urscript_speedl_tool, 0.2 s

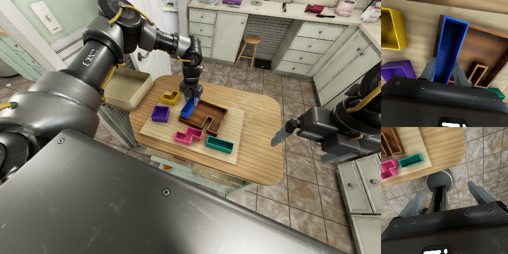R 280 309 130, 0 100 0, 92 0 -39, 110. L 4 538 513, 0 100 0, 89 0 -45, 42. Base. Head 23 57. Camera 635, 0 84 54, 100 0 0

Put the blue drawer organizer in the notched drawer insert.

speedl(in_tool([0.000, 0.000, 0.000, 0.00, 0.00, 0.00]), a=5) # right
rq_move(0) # right
speedl(in_tool([-0.005, -0.002, 0.008, 0.00, 0.00, 0.00]), a=5) # left
rq_move(165) # left
set_base([0.000, 0.000, 0.00])
set_head([0.00, 0.00])
